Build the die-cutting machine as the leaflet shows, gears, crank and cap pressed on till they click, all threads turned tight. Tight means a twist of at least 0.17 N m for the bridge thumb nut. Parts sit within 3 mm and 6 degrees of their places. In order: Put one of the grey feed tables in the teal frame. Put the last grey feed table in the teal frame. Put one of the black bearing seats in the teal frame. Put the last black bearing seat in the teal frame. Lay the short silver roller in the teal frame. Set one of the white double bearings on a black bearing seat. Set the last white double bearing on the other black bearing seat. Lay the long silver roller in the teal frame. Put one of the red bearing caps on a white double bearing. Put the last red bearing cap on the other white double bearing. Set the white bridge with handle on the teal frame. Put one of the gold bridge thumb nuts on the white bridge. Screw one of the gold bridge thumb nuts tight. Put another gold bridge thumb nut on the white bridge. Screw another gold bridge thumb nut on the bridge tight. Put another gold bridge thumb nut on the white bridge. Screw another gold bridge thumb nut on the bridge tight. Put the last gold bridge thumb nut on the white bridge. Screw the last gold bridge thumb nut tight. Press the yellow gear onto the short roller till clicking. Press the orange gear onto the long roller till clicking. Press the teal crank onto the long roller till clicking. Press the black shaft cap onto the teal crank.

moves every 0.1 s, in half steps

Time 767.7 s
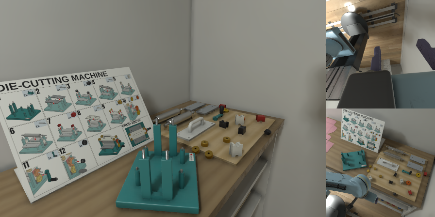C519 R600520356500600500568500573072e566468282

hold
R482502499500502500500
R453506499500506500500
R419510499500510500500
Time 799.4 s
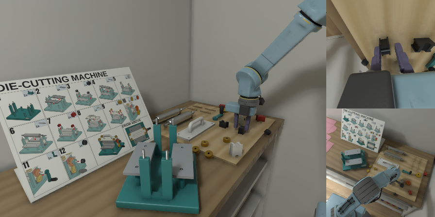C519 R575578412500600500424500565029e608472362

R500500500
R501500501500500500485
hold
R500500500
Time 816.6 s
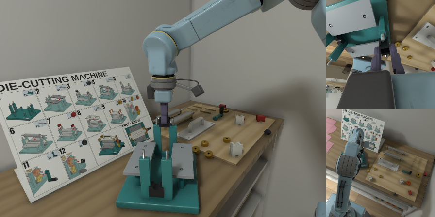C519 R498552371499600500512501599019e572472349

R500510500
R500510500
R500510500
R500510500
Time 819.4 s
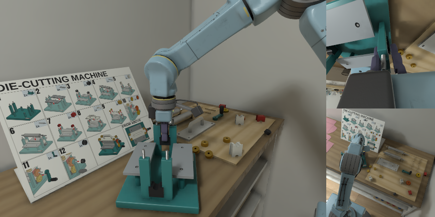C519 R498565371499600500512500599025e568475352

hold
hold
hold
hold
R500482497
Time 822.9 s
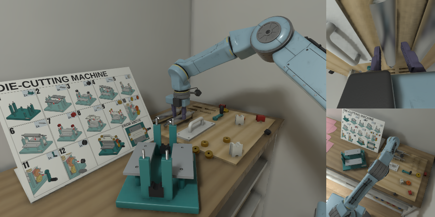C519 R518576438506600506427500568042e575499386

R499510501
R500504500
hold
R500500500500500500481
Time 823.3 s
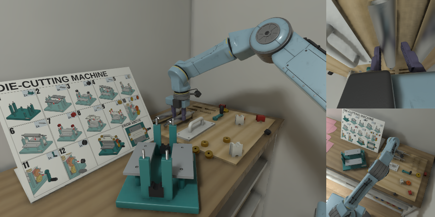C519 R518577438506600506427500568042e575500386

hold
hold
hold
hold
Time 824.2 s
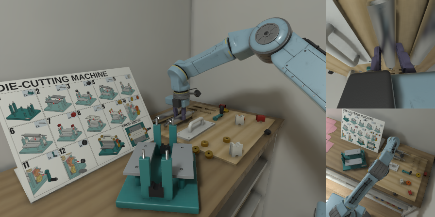C519 R518575438507600505427501568031e575500386

R498422487503498500500
R493400470504494501500e511454469
R484400445503488503500e515446459
R482412421500484503500e514440446
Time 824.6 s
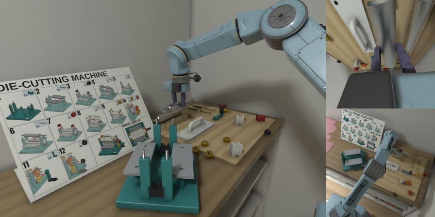C519 R516557429506600507423500563031e577491379

R477432401500480500500
R475444391501478501500
R474450387501476501500
R476454387501476501500
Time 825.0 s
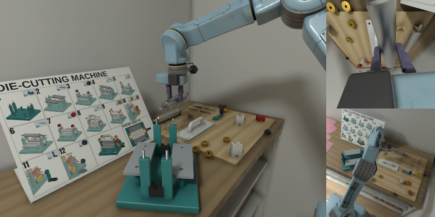C519 R511546406505600508413500549031e579479366

R474456387499476501500
R475454386499476501500
R475454386501476501500
R475456386501476501500
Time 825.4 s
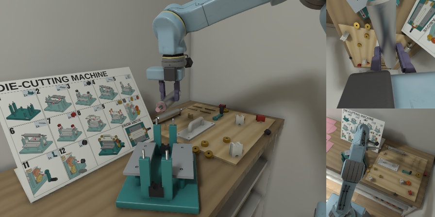C519 R506538381503600508405500532031e580471353

R475462388500476503500e502478458
R477472396500478503500e500484466
R479496407500482500500e494490472
R482520421500484500500e487498482
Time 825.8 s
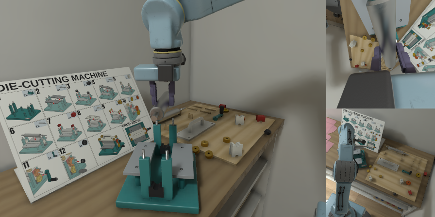C519 R501536358502600509401500517031e580467345

R487544448500488503500e486504497
R494558472500494503500e485508510
R497556489e483510514
R500544497e487508513
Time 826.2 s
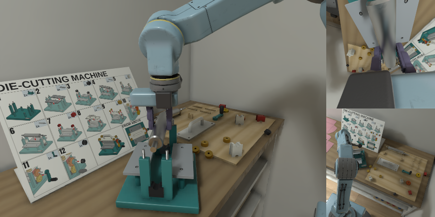C519 R500549353501600509401500513031e576469346

R501520499e494504506
hold
R500492500
hold
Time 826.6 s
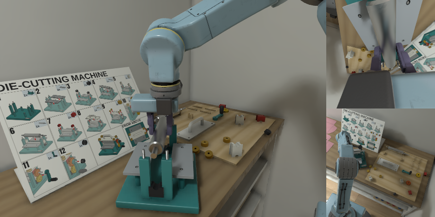C519 R500551353501600509401500513031e575469347

hold
hold
hold
R500504500
R500516500
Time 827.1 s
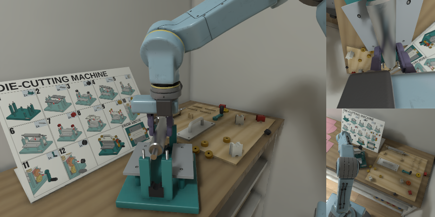C519 R500553353501600509401500513031e575470347

R500524500
R501526499
R501526499
R500526500
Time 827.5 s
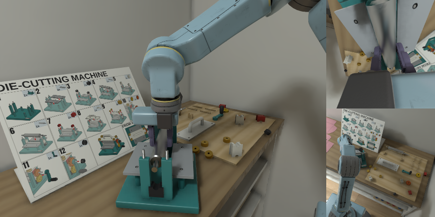C519 R500560353501600509401500513031e572472350

R500520500
R500518500
R501512499
R500508497
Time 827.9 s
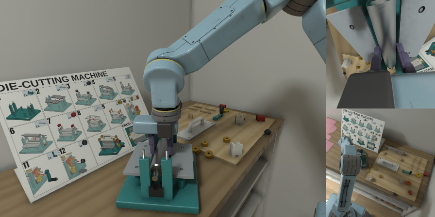C519 R500565353501600509401500513031e570473351

hold
R500496500
hold
hold
R500498500500500500510
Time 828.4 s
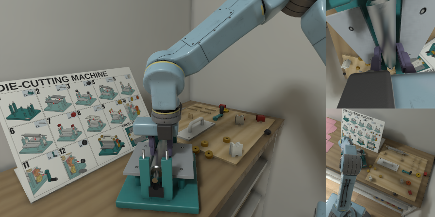C519 R500566353501600509401500513031e570474352

R500498500500500500507
hold
hold
hold
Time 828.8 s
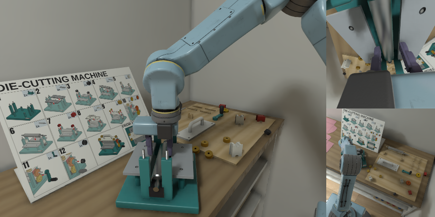C519 R500566353501600509401500513038e570474352

hold
R504484499
R507468499
R516462501500508500500
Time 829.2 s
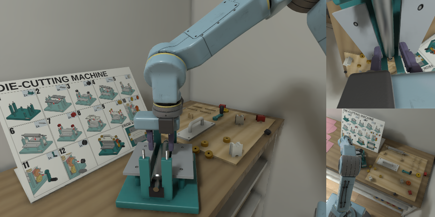C519 R501561353501600509401500513038e572472350

R527470510499520501500
R552480518497536503500
R574490528497550503500
R584500532497558503500
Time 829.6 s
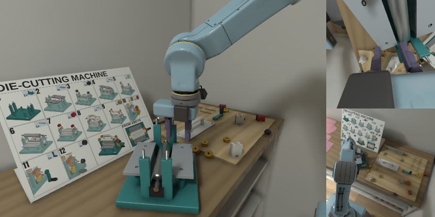C519 R514557358501600507410498543038e582466345

R588506533497562503491
R591506533496564501500
R589506535496562501500
R589508535497562503500
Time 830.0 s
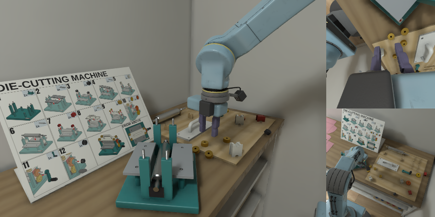C519 R533559365501600503440498580029e592462337

R589508532497562503500
R585512530497560503500
R575518529497552503500
R552524521499536501500
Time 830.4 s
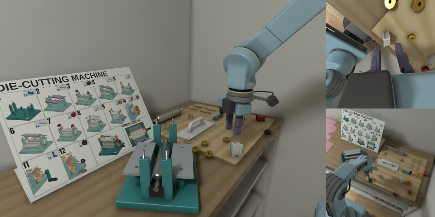C519 R551562372499600501479499598029e598459330

R528528511500520500500
R510520504500508500500
R503506500
hold
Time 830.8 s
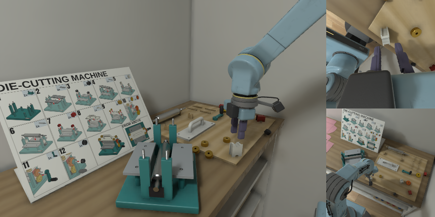C519 R553566373499600501485499599029e599460332

hold
hold
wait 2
R500518500
R499534501499502499500
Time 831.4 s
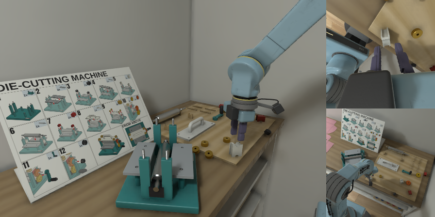C519 R553568373499600501485499599029e598460334

R500538503
R500534500500500500500
R500526500
R499518504
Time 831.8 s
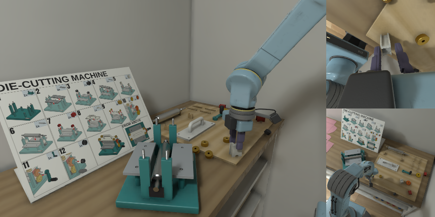C519 R553575373500600500485500599029e596462341

R500508503
hold
R500500500
R500500500500500500485
hold
